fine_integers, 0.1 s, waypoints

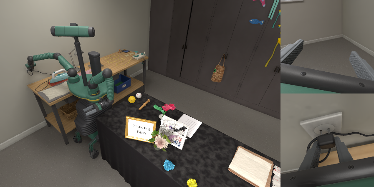R 293 -849 247, 0 -65 -76, -100 0 0, 35. L 297 368 193, 95 -30 -11, -32 -89 -31, 110. Base. Camera 909 1544 1266, -64 -52 -57, -64 77 1
29344,-84899,24677,18112,-18157,6587,3519,29687,36763,19307,-22239,7197,-20903,11000,0,0,0

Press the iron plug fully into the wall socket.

29295,-85323,24693,18066,-18115,6622,0,29696,36853,19269,-22237,7183,-20918,11000,1,-39,0
